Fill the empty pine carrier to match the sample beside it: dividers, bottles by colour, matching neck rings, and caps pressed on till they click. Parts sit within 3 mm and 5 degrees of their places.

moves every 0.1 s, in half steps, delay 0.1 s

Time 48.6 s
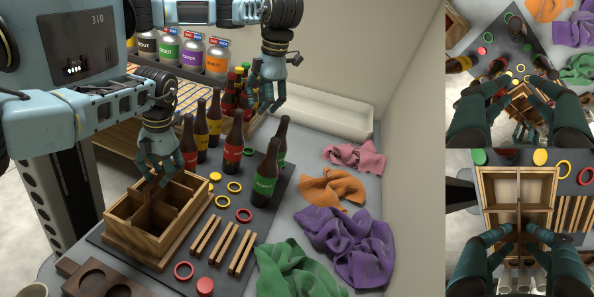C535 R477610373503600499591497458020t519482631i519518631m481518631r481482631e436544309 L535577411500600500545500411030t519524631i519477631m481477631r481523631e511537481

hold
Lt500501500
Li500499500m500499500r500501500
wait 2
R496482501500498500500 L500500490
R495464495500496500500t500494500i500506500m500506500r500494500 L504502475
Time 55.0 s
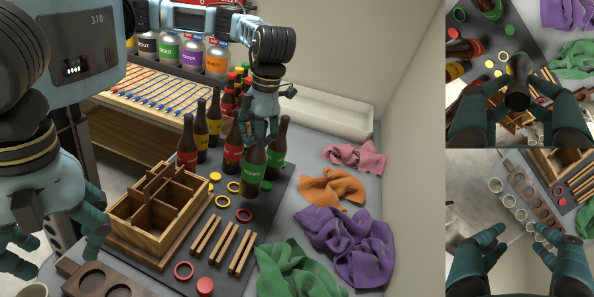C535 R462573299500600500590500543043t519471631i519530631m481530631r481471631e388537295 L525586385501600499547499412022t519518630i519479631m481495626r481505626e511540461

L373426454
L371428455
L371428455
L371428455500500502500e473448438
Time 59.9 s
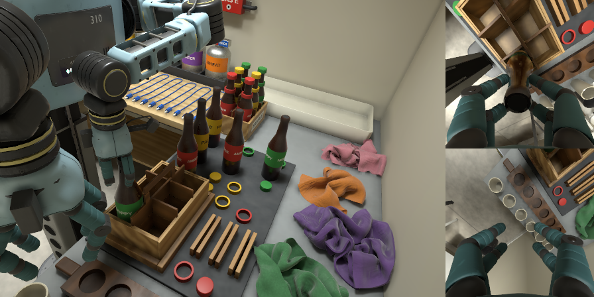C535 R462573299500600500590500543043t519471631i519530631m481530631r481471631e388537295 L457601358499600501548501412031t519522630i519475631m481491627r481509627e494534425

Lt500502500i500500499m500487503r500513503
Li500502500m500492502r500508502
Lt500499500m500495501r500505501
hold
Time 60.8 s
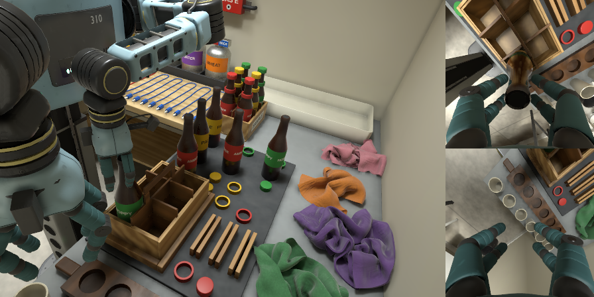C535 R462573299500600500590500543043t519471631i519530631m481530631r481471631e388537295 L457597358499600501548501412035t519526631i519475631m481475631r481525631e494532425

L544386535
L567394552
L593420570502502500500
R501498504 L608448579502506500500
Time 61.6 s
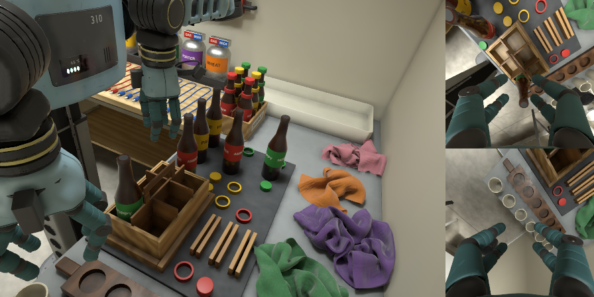C535 R462573299500600500590500543043t519471631i519530631m481530631r481471631e388537295 L482576375499600500542501409036t519526631i519474631m481474631r481526631e507526450

L625510593500532500500
L625510593500532498500
L625510593500532498500
L625510593500532498500
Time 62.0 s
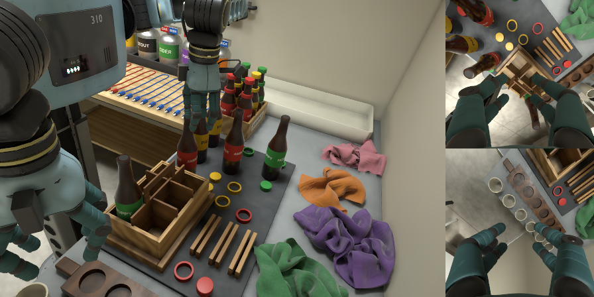C535 R462573299500600500590500543043t519471631i519530631m481530631r481471631e388537295 L501577389499600500526500403036t519526631i519474631m481474631r481526631e510529467

L625510593500532498500
L625510593500532498500
L625512593502532498500
L625510593502532498500
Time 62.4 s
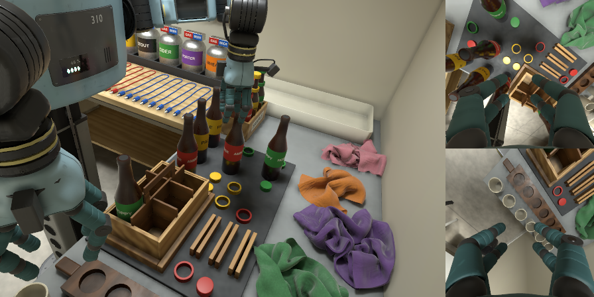C535 R462573299500600500590500543043t519471631i519530631m481530631r481471631e388537295 L520579402499600500509500400036t519526631i519474631m481474631r481526631e510533479

L623510591502532498500
L623512591500532498500
L616514586500530498500
L604516578500528498500e495506521
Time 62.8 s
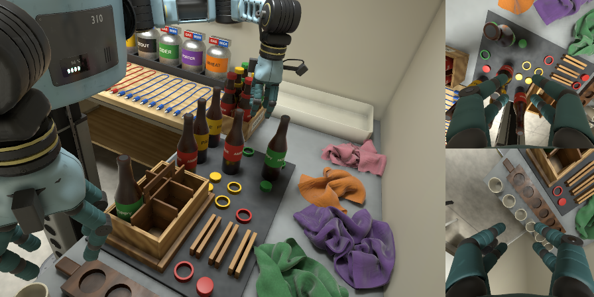C535 R462573299500600500590500543043t519471631i519530631m481530631r481471631e388537295 L539580416499600500492500400036t519526631i519474631m481474631r481526631e509535486

L579520560500522498500
L551522540
L526518522
hold
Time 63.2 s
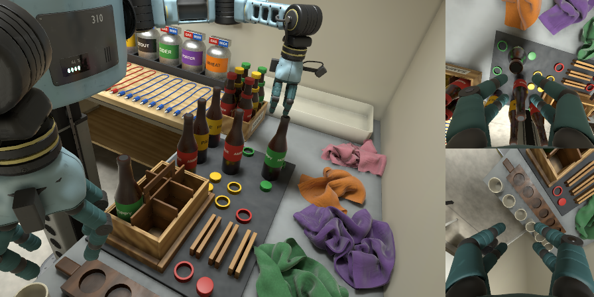C535 R462573299500600500590500543043t519471631i519530631m481530631r481471631e388537295 L552584425499600500481499402036t519526631i519474631m481474631r481526631e509536488

hold
hold
hold
L500510500
L500522500
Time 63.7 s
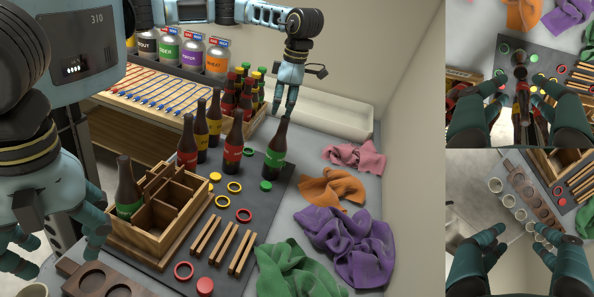C535 R462573299500600500590500543043t519471631i519530631m481530631r481471631e388537295 L552584425500600500480500402036t519526631i519474631m481474631r481526631e509536488

L500542500
L500560500
L498572500
L498574500
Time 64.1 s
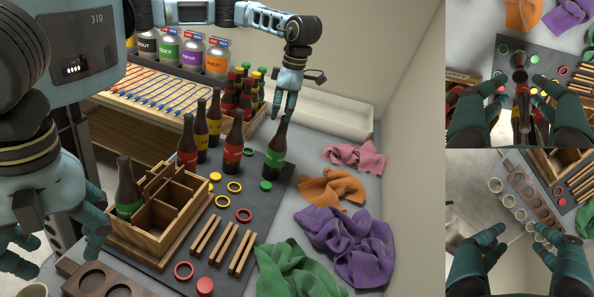C535 R462573299500600500590500543043t519471631i519530631m481530631r481471631e388537295 L553591425500600500480500402036t519526631i519474631m481474631r481526631e509539488

L498564502
L498552502t500494500i500506500m500506500r500494500
L498536502t500498499i500504499m500503499r500497499
Lt500492498i500513497m500512497r500488497
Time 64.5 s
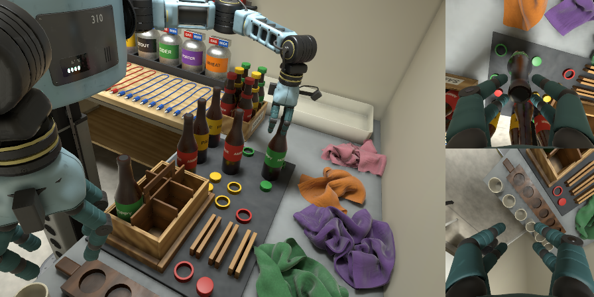C535 R462573299500600500590500543043t519471631i519530631m481530631r481471631e388537295 L553601425499600500480500402032t519524631i519476631m481476631r481524631e509543488

L498510502t500495500i500505500m500504500r500496500
Lt500499501i500499501
Lt500503501m500501502r500499502
Lt500499500i500501500m500501501r500499501
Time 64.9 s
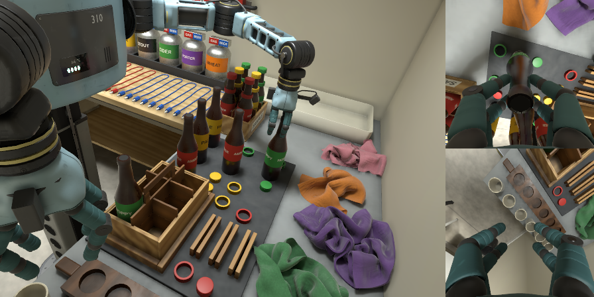C535 R462573299500600500590500543043t519471631i519530631m481530631r481471631e388537295 L553603425500600500480500402027t519521631i519478631m481481630r481519630e509543488

Lt500491498i500514496m500510497r500490497
Lt500483494i500525490m500520491r500480491
Lt500480492i500530486m500526487r500474487
Lm500519490r500481490
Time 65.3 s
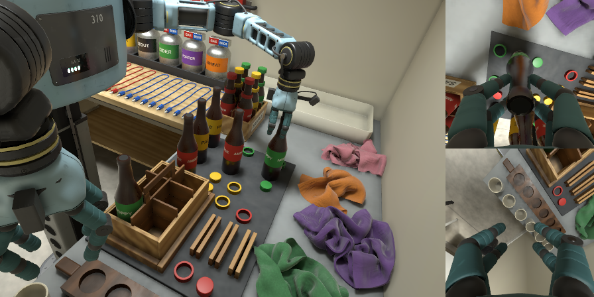C535 R462573299500600500590500543043t519471631i519530631m481530631r481471631e388537295 L553603425500600500480500402024t519520631i519480631m481493627r481507627e509543488

L498496500t500480492i500530486
L496482501
L491466495500502500500
L472452480
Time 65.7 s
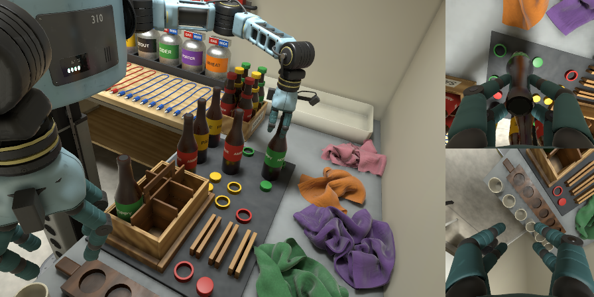C535 R462573299500600500590500543043t519471631i519530631m481530631r481471631e388537295 L553602425500600500480500402023t519519631i519480631m481495626r481505626e509543488

L451442460
L425438438
L408438422
L396440414e508470452
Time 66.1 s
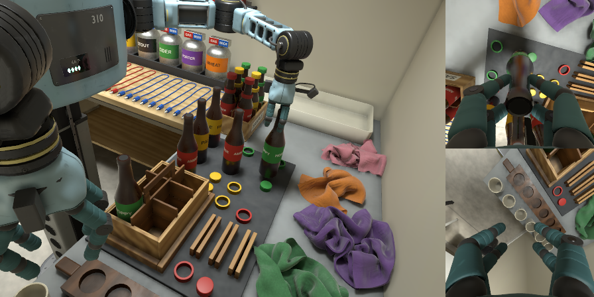C535 R462573299500600500590500543043t519471631i519530631m481530631r481471631e388537295 L546594419500600500480500402023t519519631i519480631m481495626r481505626e510539486

L394442410500502500500
L390444409
L389446407
L389446407
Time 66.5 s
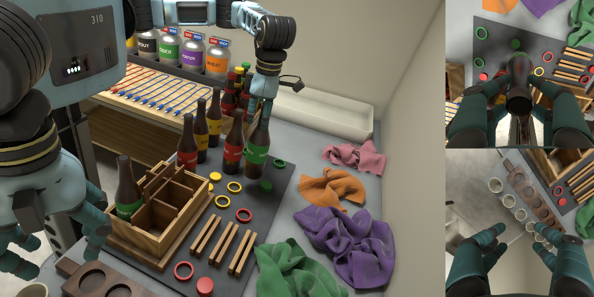C535 R462573299500600500590500543043t519471631i519530631m481530631r481471631e388537295 L530585404500600500479500402023t519519631i519480631m481495626r481505626e511535477

L389446407500502502500
L389446407
L390446409
L390446409
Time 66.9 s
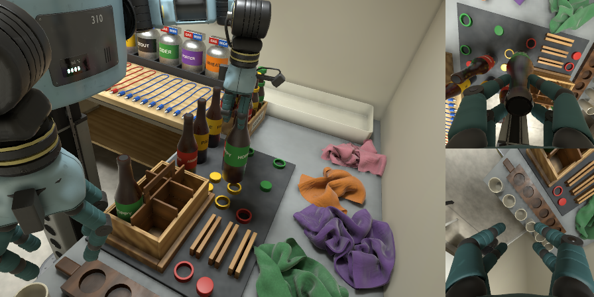C535 R462573299500600500590500543043t519471631i519530631m481530631r481471631e388537295 L513577390500600501478501402023t519519631i519480631m481495626r481505626e510531464

L390446409498502500500
L388446409
L390446409
L390446409
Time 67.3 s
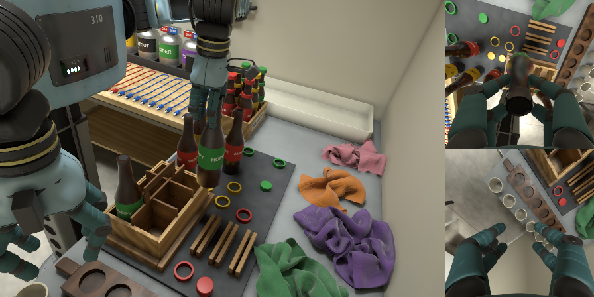C535 R462573299500600500590500543043t519471631i519530631m481530631r481471631e388537295 L496569375500600501477501403023t519519631i519480631m481495626r481505626e506526448

L390448411
L395454416
L404460425498502500500
L428476445
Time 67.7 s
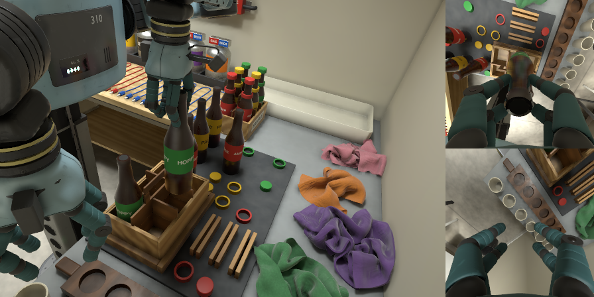C535 R462573299500600500590500543043t519471631i519530631m481530631r481471631e388537295 L480562361500600501477501403023t519519631i519480631m481495626r481505626e496521432

L452492465
hold
L491502495
hold
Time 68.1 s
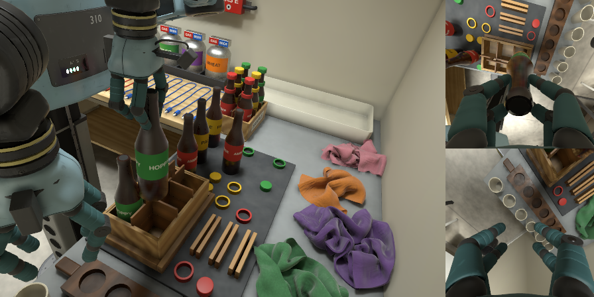C535 R462573299500600500590500543043t519471631i519530631m481530631r481471631e388537295 L473560355499600501476500403023t519519631i519480631m481495626r481505626e492520427

hold
hold
L500502502502500500500
L502510502502500502500
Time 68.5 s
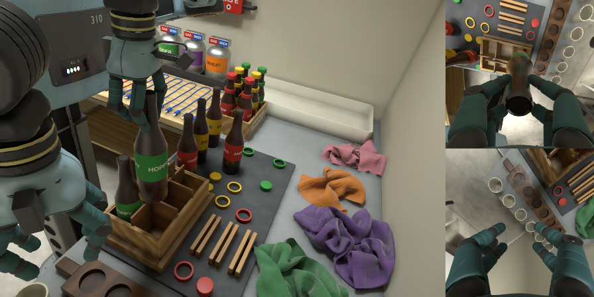C535 R462573299500600500590500543043t519471631i519530631m481530631r481471631e388537295 L473560354499600500476500403023t519519631i519480631m481495626r481505626e492520427

L502526502
L500546502
L500570502
L499590504i500531485
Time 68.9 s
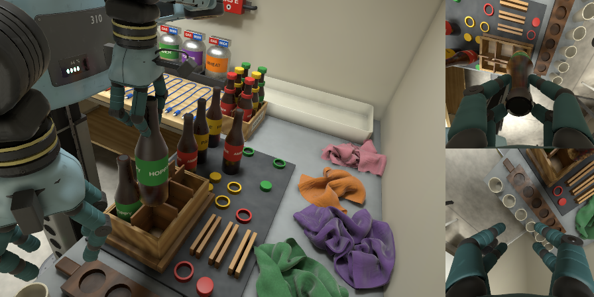C535 R462573299500600500590500543043t519471631i519530631m481530631r481471631e388537295 L473565354499600501476501403023t519519631i519480631m481495626r481505626e493523427

L499606504
L499614504
L499614504
L499610504
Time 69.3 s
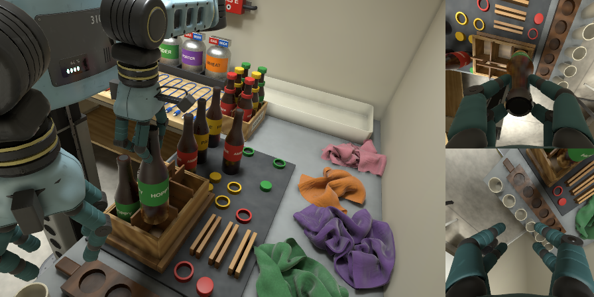C535 R462573299500600500590500543043t519471631i519530631m481530631r481471631e388537295 L473582354499600502477501403023t519519631i519480631m481495626r481505626e495531427

L497596505
L499578504e501530494
L497556505
L499536504
